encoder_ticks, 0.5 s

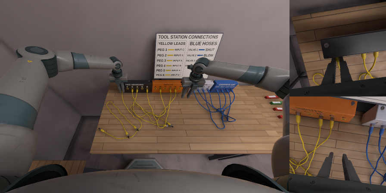R joints 80 51 -95 104 81 -80 55, 584 -299 117, 0 0 -100, 0 -100 0, 30. L joints 89 26 -116 79 95 -64 51, 683 188 63, -1 0 -100, 0 -100 0, 12. Torso joints 830. Base. Head 0 52. Camera 133 -1 698, 61 0 -79, 0 -100 0
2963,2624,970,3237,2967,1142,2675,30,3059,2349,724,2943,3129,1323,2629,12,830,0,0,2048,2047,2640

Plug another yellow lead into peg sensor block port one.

2963,2625,970,3237,2967,1142,2675,30,3059,2349,723,2944,3129,1322,2631,30,830,0,0,2048,2047,2640
